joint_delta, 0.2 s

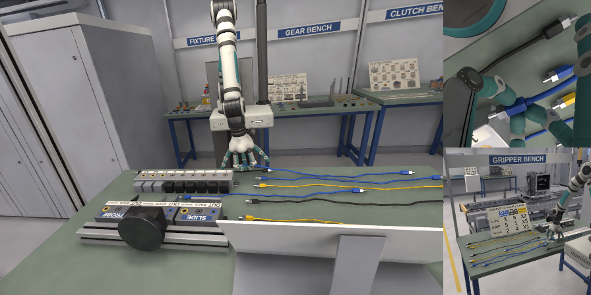R joints -6 16 135 13 28 -9, 427 68 49, 1 11 -99, 100 6 2, 14, tips 0 -16 132, 96 -31 143, 9 13 132, -7 11 132, -98 -32 141. Torso joints 659. Base. Camera 1152 87 473, -90 -14 -41, -10 99 -11

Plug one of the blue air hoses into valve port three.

R538502479603537428486t500507495i499500501m496493495r504494495l503501501 B500500500
